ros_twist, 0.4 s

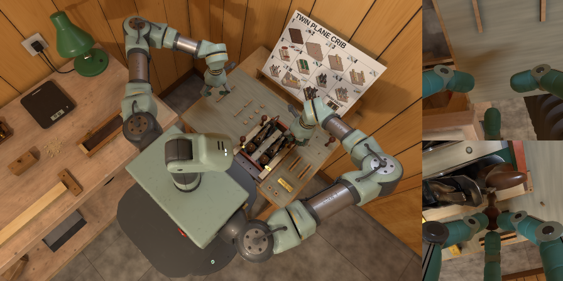R 499 -102 137, 0 0 -100, 67 -75 0, 12, tips 0 -14 147, 12 7 147, -12 7 147. L 427 287 150, 0 0 -100, 34 -94 0, 40, tips 0 28 133, 24 -14 132, -24 -14 133. Base. Camera -53 -159 1153, 28 27 -92, 70 -72 0

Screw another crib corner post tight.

right_twist: {linear: {x: -0.001, y: 0.002, z: 0.000}, angular: {x: -0.01, y: 0.00, z: 1.96}}
right_gripper: {position: 0.012}
right_thumb: {thumb_x: 0.000, thumb_y: 0.000, thumb_z: 0.000}
right_index: {index_x: 0.000, index_y: 0.000, index_z: 0.000}
right_middle: {middle_x: 0.000, middle_y: 0.000, middle_z: 0.000}
left_twist: {linear: {x: 0.000, y: 0.000, z: 0.000}, angular: {x: 0.00, y: 0.00, z: 0.00}}
left_gripper: {position: 0.040}
left_thumb: {thumb_x: 0.000, thumb_y: 0.000, thumb_z: 0.000}
left_index: {index_x: 0.000, index_y: 0.000, index_z: 0.000}
left_middle: {middle_x: 0.000, middle_y: 0.000, middle_z: 0.000}
cmd_vel: {linear: {x: 0.000, y: 0.000}, angular: {z: 0.000}}
